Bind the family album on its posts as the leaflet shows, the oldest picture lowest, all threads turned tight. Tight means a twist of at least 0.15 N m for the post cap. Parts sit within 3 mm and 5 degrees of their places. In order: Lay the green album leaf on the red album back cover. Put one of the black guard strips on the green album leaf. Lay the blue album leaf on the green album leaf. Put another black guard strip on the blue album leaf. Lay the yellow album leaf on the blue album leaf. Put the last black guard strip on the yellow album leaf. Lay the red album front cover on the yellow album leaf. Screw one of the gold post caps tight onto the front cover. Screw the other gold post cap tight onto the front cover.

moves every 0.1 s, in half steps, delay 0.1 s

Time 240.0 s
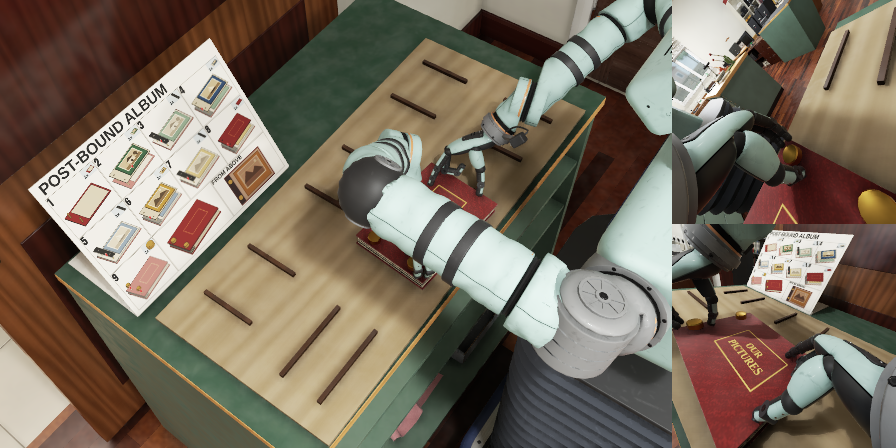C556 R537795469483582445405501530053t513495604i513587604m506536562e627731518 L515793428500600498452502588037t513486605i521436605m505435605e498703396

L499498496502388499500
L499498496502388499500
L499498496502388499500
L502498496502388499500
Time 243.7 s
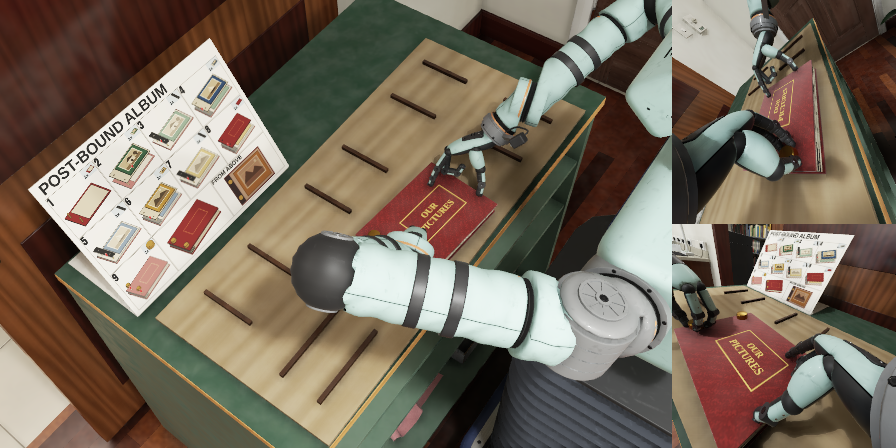C556 R537794469483582446405501530053t513495603i513587604m506536562e627731519 L516794427500600503476503403013t515473603i521450604m504446604e486694364

L498496501498614501500t496489496i499502499e501524527
L498498501498614501500t497490497i499502500m501505499
L498498501498614501500i499501500m501506498
L501496502498614501500t498487496i499503499m500507497
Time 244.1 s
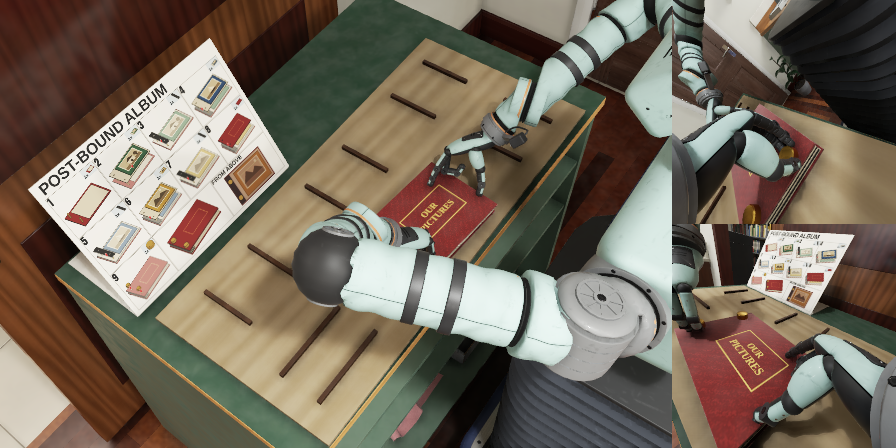C556 R537795469483582446405501530053t513495603i513587604m506536562e627731519 L515794427502600502410502456016t513475604i520448604m505445605e486698369

L502498503498614501500t498486495i499504498m500508496
L502498503498616501500t499485495m500507497
L505496504498616501500t499484494i499505498m500508497
L507496502498614501500t500479492i499507498m500510496
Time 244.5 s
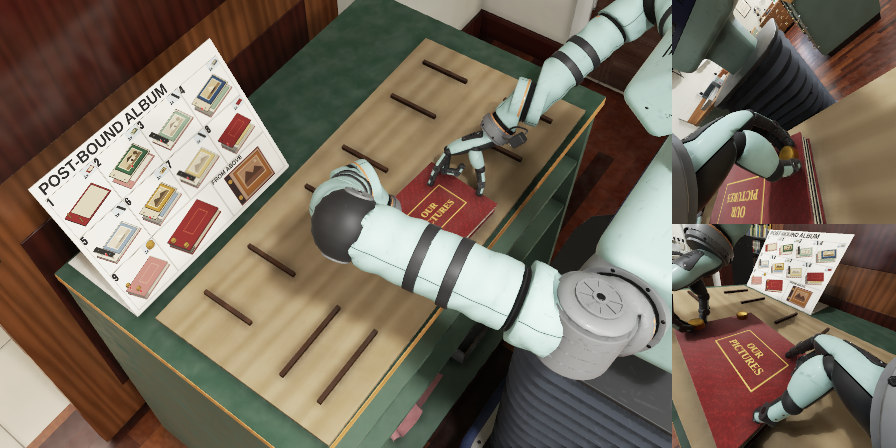C556 R537795469483582445405501530054t513495603i513587604m506536562e627731519 L515794427502600500409502541016t513475604i520448604m505446604e493701387

L507496502498614501500t500477491i499508498m499511496e563482578
L506496501498616501500t499477491
Rt496503500 L506496501497614502500i498509497m499511495
L504496499500614503500t499480492i498508497m500511495
